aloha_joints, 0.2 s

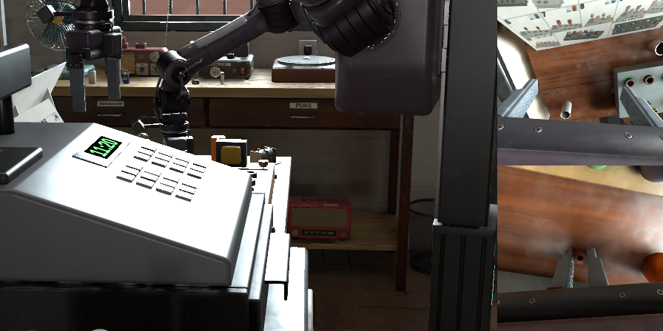R joints 87 23 -120 60 -61 13 102, 586 -210 14, -1 1 -100, 49 -87 -1, 17. L joints -35 142 34 96 -70 38 134, 508 299 314, 0 0 -100, -2 -100 0, 110. Torso joints 806. Base. Camera -175 1540 561, 30 -92 -26, -95 -31 0
[-0.614, 2.487, 0.597, 1.680, -1.221, 0.668, 2.333, 1.00, 1.511, 0.399, -2.095, 1.043, -1.059, 0.224, 1.778, 0.15, 0.806, 0.000, 0.000, 0.000]

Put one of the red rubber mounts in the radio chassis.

[-0.614, 2.487, 0.597, 1.680, -1.221, 0.668, 2.333, 1.00, 1.513, 0.400, -2.094, 1.043, -1.062, 0.225, 1.777, 0.06, 0.806, 0.000, 0.000, 0.000]
